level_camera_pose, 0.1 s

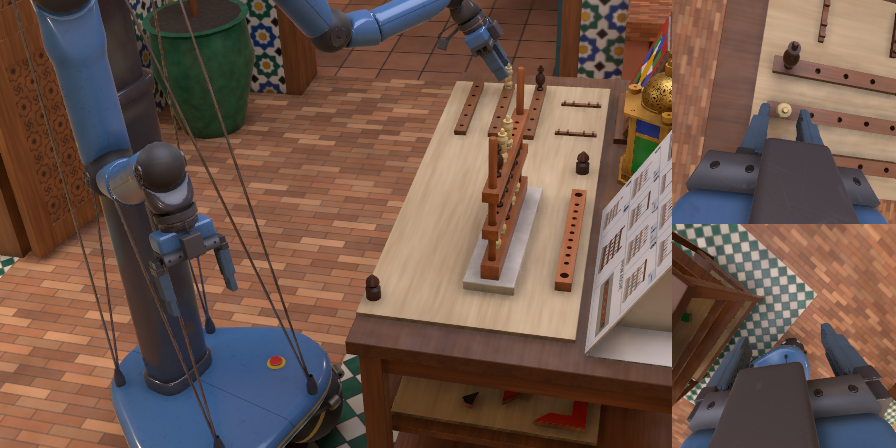R -296 923 1202, 16 96 -25, -84 0 -54, 94. L 317 972 2063, 51 85 -16, -30 0 -95, 38. Base. Camera 1890, -5 55 83, 100 8 0
R426731551516596475416500446094 L579743766551585484470500405038 B500500500

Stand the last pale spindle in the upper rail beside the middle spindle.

L582747765551585485471501404038
